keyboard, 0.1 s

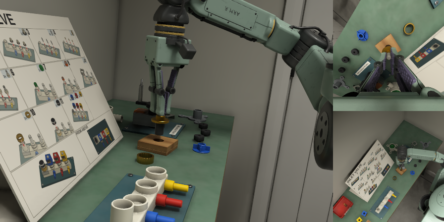R 7 162 784, 0 100 0, -84 0 -54, 9. Base. Camera 261, 2 21 98, 99 -10 0

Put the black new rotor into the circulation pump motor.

> r15 x3
